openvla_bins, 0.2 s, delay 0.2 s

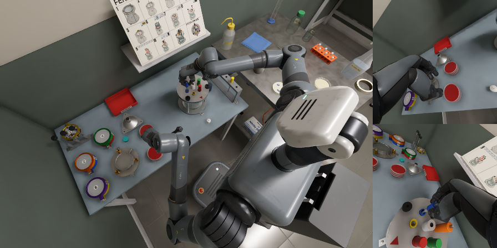R 2 -231 971, 1 40 92, -99 -15 7, 11, tips 17 31 123, 25 60 124, 6 56 125, -14 43 57. L -150 78 840, 1 40 91, 79 56 -25, 37, tips 17 -20 124, 26 -73 125, 6 -73 125, -13 -40 66. Base. Camera 1043, -2 -40 -92

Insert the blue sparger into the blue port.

128 133 140 128 128 128 0 128 128 128 128 128 128 128 128 128 128 128 128 128 128 128 128 128 128 98 128 128 128 128 128 128 128 128 128 128 128 128 128 128 128
